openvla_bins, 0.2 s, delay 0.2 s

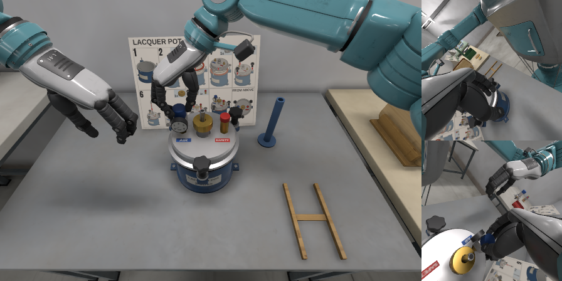R -70 -71 423, 0 64 77, -96 22 -18, 21, tips 15 28 124, 21 65 126, 4 65 125. L -180 -12 333, 1 64 77, -99 -12 11, 40, tips 15 -19 124, 21 -74 125, 4 -74 125. Base. Head 0 50. Camera 1279, 0 -64 -77

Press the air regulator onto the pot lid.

128 130 131 128 128 128 17 128 128 128 128 128 128 128 128 128 128 128 128 128 128 128 106 128 128 128 128 128 128 128 128 128 128 128 128 128 128
